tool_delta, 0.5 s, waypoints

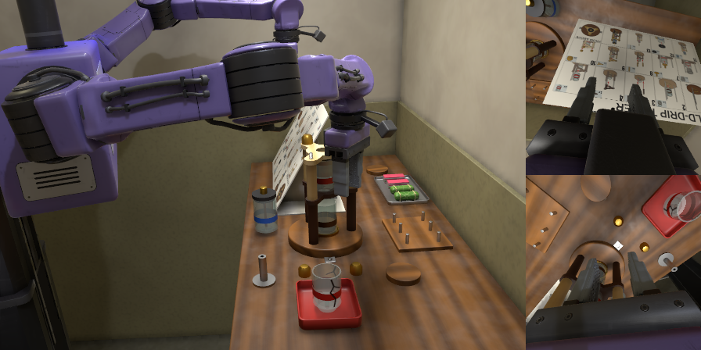R 146 357 845, 0 100 0, -62 0 -79, 42. L 57 228 1232, 0 100 0, 2 0 100, 50. Camera 541, -2 36 93, 100 7 0

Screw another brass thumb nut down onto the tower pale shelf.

R531519632500500426500 L500500500
